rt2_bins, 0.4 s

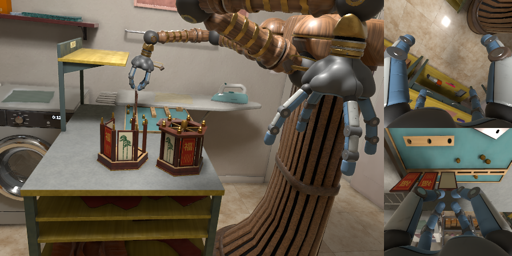R 756 -442 186, 23 3 -97, 56 81 16, 30, tips 0 -25 179, 25 0 179, 0 25 179, -25 0 179. L 202 655 341, 0 0 -100, 0 -100 0, 195, tips 0 110 179, 110 0 179, 0 -110 179, -110 0 179. Base. Camera 511 1218 544, -6 -94 -33, -99 2 10

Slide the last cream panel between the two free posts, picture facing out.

0 127 128 125 129 129 129 214 128 128 128 128 128 128 128 128 128 128 128 128 128 128 128 128 128 128 0 128 128 128 128 128 128 128 128 128 128 128 128 128 128 128
